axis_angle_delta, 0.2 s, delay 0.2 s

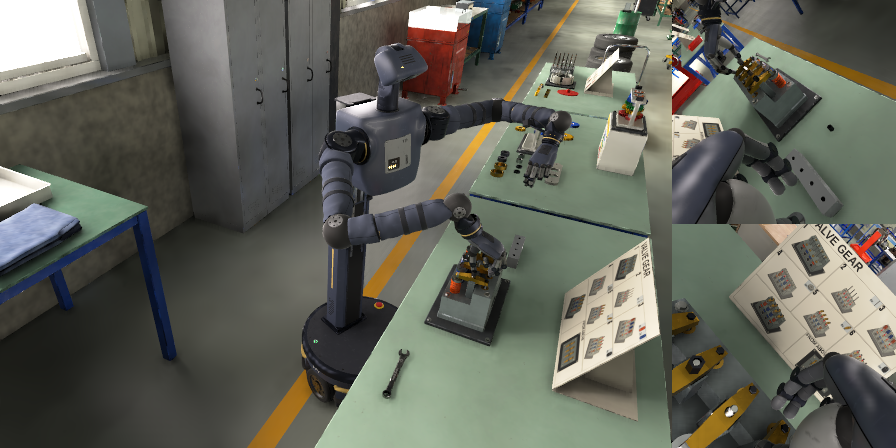R 591 -123 1031, 0 0 -100, 76 65 0, 29, tips 20 22 125, 24 67 126, 6 66 125, -10 40 66, -21 39 60. L 420 370 1088, 0 0 -100, -21 98 0, 23, tips 15 -27 124, 24 -66 125, 6 -66 125, -9 -40 66, -21 -39 59. Base. Camera 1140 -1125 1823, -65 55 -53, 63 77 3

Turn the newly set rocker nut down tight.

right position: 1.0 -0.9 -0.1; rotation: -0.10 -1.00 -0.01 0.1; gripper: 2.2; thumb: -0.6 0.8 -0.2; index: 0.0 0.0 0.0; middle: 0.0 0.0 0.0; ring: 0.0 0.0 0.0; little: 0.0 0.0 0.0
left position: 0.0 0.0 0.0; gripper: 2.3; thumb: 0.0 0.0 0.0; index: 0.0 -0.1 0.0; middle: 0.0 -0.1 0.0; ring: 0.0 0.0 0.0; little: 0.0 0.0 0.0
base: 0.0 0.0 0.0
